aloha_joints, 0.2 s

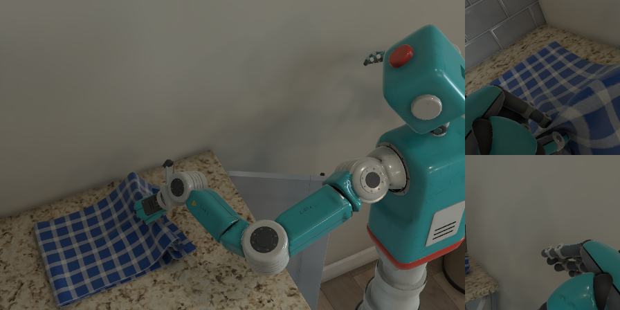R joints 33 49 -7 113 117 -57 13, 326 -98 1107, -20 89 -40, 83 37 41, 63, tips 10 -8 81, 14 69 82, 3 70 83, -8 70 80, -19 69 68. L joints -42 70 54 91 43 -63 90, 274 520 976, 47 0 -88, -1 -100 -1, 0, tips 14 -21 82, 12 -32 81, 4 -30 41, -7 -27 37, -14 -27 34. Torso joints 378. Camera -505 653 1920, 64 -28 -71, -42 -91 -2
[-0.739, 1.224, 0.937, 1.587, 0.757, -1.093, 1.576, 0.00, 0.014, -0.021, 0.082, 0.012, -0.032, 0.081, 0.004, -0.030, 0.041, -0.007, -0.027, 0.037, -0.014, -0.027, 0.034, 0.568, 0.858, -0.120, 1.964, 2.042, -0.993, 0.225, 1.00, 0.010, -0.008, 0.081, 0.014, 0.069, 0.082, 0.003, 0.070, 0.083, -0.008, 0.070, 0.080, -0.019, 0.069, 0.068, 0.378]

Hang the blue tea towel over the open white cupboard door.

[-0.742, 1.250, 1.132, 1.645, 0.810, -1.270, 1.473, 0.00, 0.012, -0.036, 0.076, 0.014, -0.020, 0.076, 0.004, -0.029, 0.042, -0.007, -0.028, 0.036, -0.014, -0.027, 0.034, 0.567, 0.858, -0.120, 1.963, 2.042, -0.993, 0.224, 1.00, 0.010, -0.008, 0.081, 0.014, 0.069, 0.082, 0.003, 0.070, 0.083, -0.008, 0.070, 0.080, -0.019, 0.069, 0.068, 0.378]
